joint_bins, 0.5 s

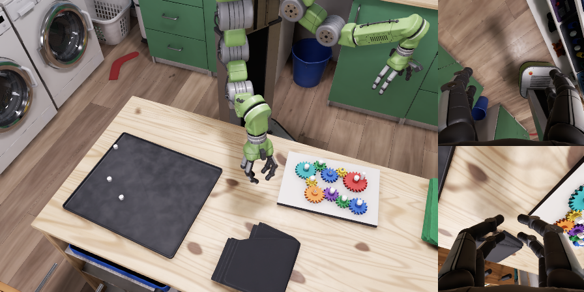R joints 24 -7 49 89 115 158 13, 486 -362 111, 25 -6 -97, 24 97 0, 22, tips 18 -19 146, 18 19 146, -18 19 147, -18 -19 147. L joints 26 -34 89 63 71 -161 136, 397 350 97, 0 0 -100, 0 -100 0, 126, tips 18 74 147, 18 -74 147, -18 -74 147, -18 74 147. Torso joints 641. Base. Camera 1037 -808 1148, -55 30 -78, 52 85 -4

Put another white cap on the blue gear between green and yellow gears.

183 132 125 127 130 128 128 44 128 128 128 128 128 128 128 128 128 128 128 128 128 128 128 128 128 128 128 255 128 128 128 128 128 128 128 128 128 128 128 128 128 128 128 128
